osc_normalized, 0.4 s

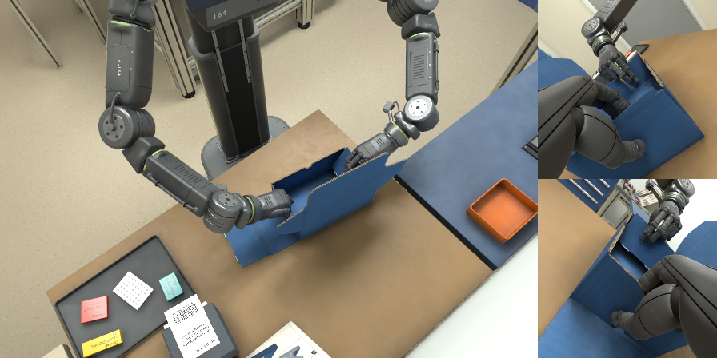R 521 -119 33, 2 26 -96, 2 96 26, 0, tips 15 32 104, 19 42 106, 6 42 104, -9 36 47, -18 35 42. L 520 91 56, 3 -39 -92, -4 92 -39, 20, tips 12 -25 104, 20 -57 105, 6 -58 105, -8 -36 52, -18 -34 47. Base. Camera 893 -281 938, -45 17 -88, 45 89 -6

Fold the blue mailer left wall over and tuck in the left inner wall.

[-0.002, 0.000, 0.001, 0.000, 0.000, 0.000, 1.00, 0.000, 0.000, 0.000, 0.000, 0.000, 0.000, -0.003, -0.005, -0.008, 0.000, 0.000, 0.000, 0.000, 0.000, 0.000, -0.002, -0.005, -0.025, 0.235, 0.019, 0.005, 0.94, 0.004, -0.032, -0.008, -0.003, 0.012, -0.006, 0.001, 0.010, 0.001, -0.002, -0.009, -0.015, 0.002, -0.004, -0.014, 0.000, 0.000, 0.000]
